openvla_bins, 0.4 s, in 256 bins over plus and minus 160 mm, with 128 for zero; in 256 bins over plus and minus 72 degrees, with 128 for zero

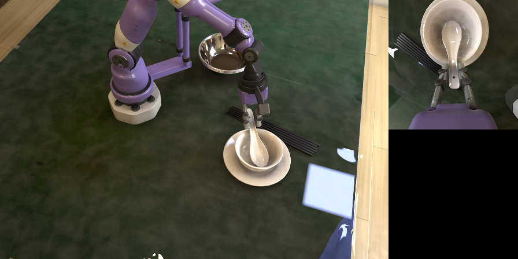R 151 -20 904, 11 73 67, -98 21 -7, 18. Camera 797, 1 -59 -81

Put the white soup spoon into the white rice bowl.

128 129 129 128 128 128 126
